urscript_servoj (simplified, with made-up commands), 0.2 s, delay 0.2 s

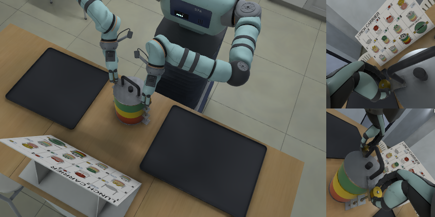R joints 111 77 -84 118 -118 64 -151, 549 -152 186, 0 1 -100, 89 45 0, 20, tips 12 25 104, 21 58 105, 5 57 105. L joints 102 34 -62 94 99 -127 132, 586 6 186, -1 0 -100, -98 -22 1, 20, tips 14 -24 104, 20 -57 105, 5 -57 105. Torso joints 135. Base. Camera 1118 222 1125, -48 -13 -87, -40 91 8
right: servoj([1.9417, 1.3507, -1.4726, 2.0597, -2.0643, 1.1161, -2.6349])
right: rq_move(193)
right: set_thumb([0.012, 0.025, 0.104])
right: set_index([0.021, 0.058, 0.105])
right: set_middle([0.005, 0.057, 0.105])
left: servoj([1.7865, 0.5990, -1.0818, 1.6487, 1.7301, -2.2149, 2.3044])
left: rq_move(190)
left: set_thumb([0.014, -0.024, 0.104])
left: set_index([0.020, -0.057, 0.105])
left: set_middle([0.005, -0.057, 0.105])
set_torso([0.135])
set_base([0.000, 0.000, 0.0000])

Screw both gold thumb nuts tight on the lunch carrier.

right: servoj([2.0721, 1.1787, -1.5684, 2.0756, -2.4177, 1.6420, -2.0058])
right: rq_move(240)
right: set_thumb([0.014, 0.034, 0.102])
right: set_index([0.019, 0.052, 0.104])
right: set_middle([0.005, 0.052, 0.104])
left: servoj([1.5376, 0.6601, -0.7737, 1.7065, 1.5822, -1.7845, 1.1867])
left: rq_move(240)
left: set_thumb([0.014, -0.039, 0.100])
left: set_index([0.019, -0.049, 0.103])
left: set_middle([0.005, -0.047, 0.102])
set_base([0.000, 0.000, 0.0002])
